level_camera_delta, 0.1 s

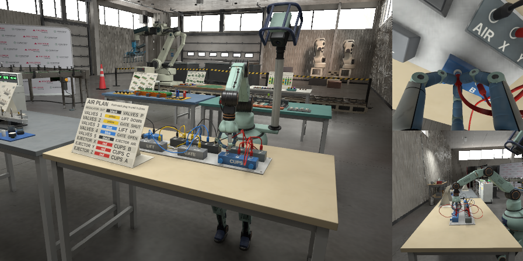R 166 434 1309, 0 100 0, 91 0 -42, 9, tips 0 -11 132, 12 6 132, -12 6 132. Base. Camera 510, 1 25 97, 100 -3 0

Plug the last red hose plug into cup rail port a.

R500503500500500500491t500513490i481490483m519490484 B500500500
